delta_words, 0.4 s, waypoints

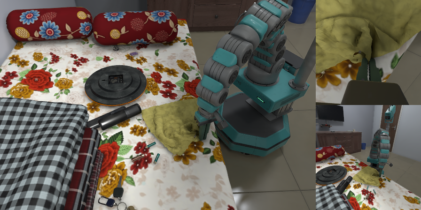R 168 757 591, -1 100 -1, 93 1 37, 3. Camera 771, -1 70 71, 100 1 0

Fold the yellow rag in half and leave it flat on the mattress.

R right 2 up 1 tipaway 0 close 1
